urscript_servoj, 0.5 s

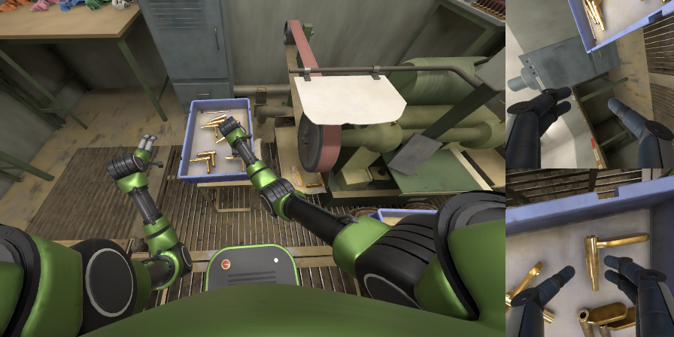R joints -27 37 63 -22 -70 -146, 672 37 553, -6 -5 -100, -99 10 6, 41, tips 0 -30 145, 12 28 147, -12 28 147. L joints 25 5 120 0 -85 -40, 615 409 708, 96 -1 -27, -24 43 -87, 51, tips 0 35 145, 12 -34 147, -12 -34 147. Torso joints 292. Base. Head -4 58. Camera 102 -3 1284, 53 -4 -85, -7 -100 0
servoj([-0.4749, 0.6480, 1.1009, -0.3887, -1.2301, -2.5561]) # right
rq_move(173) # right
set_thumb([0.000, -0.030, 0.145]) # right
set_index([0.012, 0.028, 0.147]) # right
set_middle([-0.012, 0.028, 0.147]) # right
servoj([0.4402, 0.0849, 2.1028, 0.0013, -1.4871, -0.7007]) # left
rq_move(151) # left
set_thumb([0.000, 0.035, 0.145]) # left
set_index([0.012, -0.034, 0.147]) # left
set_middle([-0.012, -0.034, 0.147]) # left
set_torso([0.292])
set_base([0.000, 0.000, 0.0000])
set_head([-0.0700, 1.0124])

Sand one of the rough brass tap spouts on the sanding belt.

servoj([-0.4766, 0.6219, 1.0573, -0.3905, -1.1701, -2.5371]) # right
set_thumb([0.000, -0.029, 0.145]) # right
set_base([0.000, 0.000, 0.0001])
set_head([-0.0714, 1.0120])
